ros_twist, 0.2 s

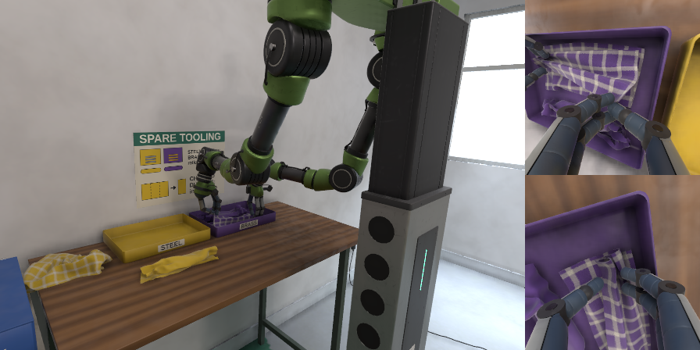R 588 -104 878, 0 1 -100, -99 15 0, 22, tips 0 -20 145, 12 19 147, -12 19 147. L 631 87 915, 0 -38 -93, 3 93 -38, 0, tips 0 2 144, 12 -6 148, -12 1 146. Base. Camera -430 777 1344, 73 -66 -21, -66 -75 4

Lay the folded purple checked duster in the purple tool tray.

right_twist: {linear: {x: 0.000, y: 0.000, z: -0.003}, angular: {x: -0.01, y: 0.01, z: 0.02}}
right_gripper: {position: 0.022}
right_thumb: {thumb_x: 0.000, thumb_y: 0.000, thumb_z: 0.000}
right_index: {index_x: 0.000, index_y: 0.000, index_z: 0.000}
right_middle: {middle_x: 0.000, middle_y: 0.000, middle_z: 0.000}
left_twist: {linear: {x: 0.000, y: 0.000, z: 0.000}, angular: {x: 0.00, y: 0.00, z: 0.00}}
left_gripper: {position: 0.000}
left_thumb: {thumb_x: 0.000, thumb_y: 0.000, thumb_z: 0.000}
left_index: {index_x: 0.000, index_y: 0.000, index_z: 0.000}
left_middle: {middle_x: 0.000, middle_y: 0.000, middle_z: 0.000}
cmd_vel: {linear: {x: 0.000, y: 0.000}, angular: {z: 0.00}}
